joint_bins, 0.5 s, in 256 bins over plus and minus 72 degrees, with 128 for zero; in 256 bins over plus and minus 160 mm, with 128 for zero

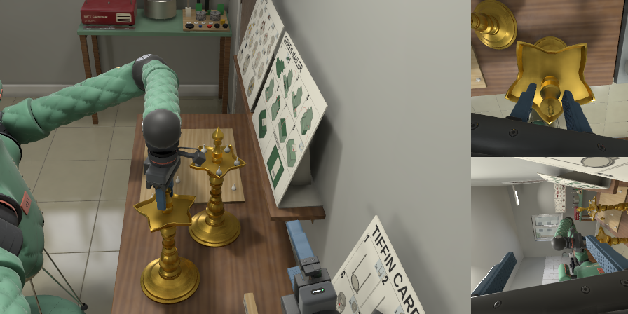R joints 127 79 -97 63 0 97 -160, 625 -750 533, 15 99 7, 17 4 -99, 110. L joints 111 -4 -75 94 112 -101 -111, 508 -321 310, 0 0 -100, -55 -84 0, 41. Torso joints 465. Camera 338 -1176 1087, 31 74 -59, 94 -34 5

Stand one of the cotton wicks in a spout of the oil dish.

128 128 128 128 128 128 128 255 135 143 126 151 140 136 143 87 128
